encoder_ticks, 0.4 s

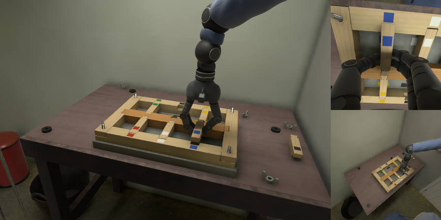R joints 84 72 -113 113 -65 -12 40, 552 -506 91, -2 1 -100, 2 100 1, 21, tips 0 -22 175, 15 21 177, -15 21 177. Torso joints 910. Base. Camera -142 -558 499, 87 22 -45, 26 -97 3
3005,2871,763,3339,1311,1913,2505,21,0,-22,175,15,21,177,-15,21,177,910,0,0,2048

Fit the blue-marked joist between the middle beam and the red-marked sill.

2988,2863,761,3325,1329,1909,2495,6,0,4,163,15,0,169,-15,0,169,910,0,0,2048
